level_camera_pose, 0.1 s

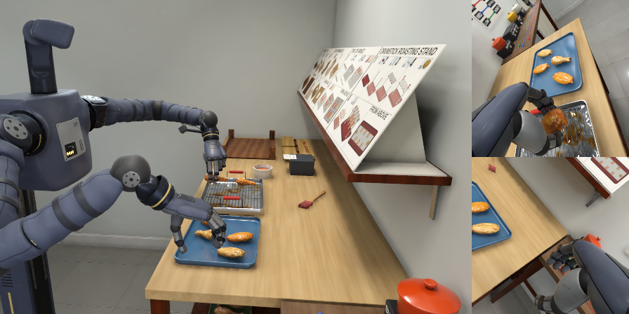R -77 403 728, 14 99 5, 94 -14 32, 54, tips 15 12 125, 21 81 126, 5 81 126, -13 81 121, -27 84 109. L -87 452 1307, 1 100 0, -28 0 96, 32, tips 15 -22 124, 24 -69 125, 6 -69 125, -10 -42 56, -22 -42 51. Base. Camera 1471, 0 28 96, 100 -1 0
R481601432514599505594486532054t500500500i500500500m500500500r500500500l500500500 L478613577501600500472500596032t500500500i500500500m500500500r500500500l500500500 B500500500

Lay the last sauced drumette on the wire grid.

R481601432514599505594486532053 L478612591500600500495500600017t501489498i499506499m500505499
